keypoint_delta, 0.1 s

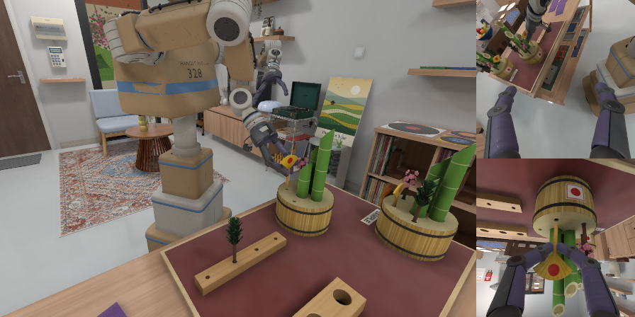R 137 266 558, 54 67 -51, 69 0 73, 3, tips 0 -11 146, 0 8 146. L 132 134 978, -14 65 -75, -83 33 45, 126, tips 0 75 146, 0 -74 147. Base. Camera 421, 1 39 92, 100 -2 0

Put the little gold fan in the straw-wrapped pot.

R501502500502500504496500497t500505498i500493497 L500500500 B500500500
